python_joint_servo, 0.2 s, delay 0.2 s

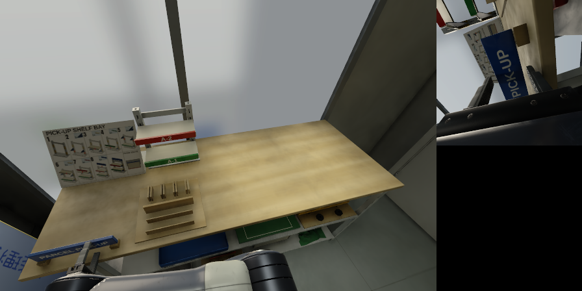R joints -78 85 60 -90 80 54, 389 496 45, 98 -11 -14, -14 2 -99, 67. Torso joints 578. Base. Camera 19 128 782, 70 -25 -67, -33 -94 0
arm.servo_j([-1.364, 1.479, 1.043, -1.566, 1.399, 0.947])
arm.gripper.move(0.067)
torso.move(0.578)
base.move(0.000, 0.000, 0.000)

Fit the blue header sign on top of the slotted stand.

arm.servo_j([-1.311, 1.493, 1.020, -1.609, 1.366, 0.938])
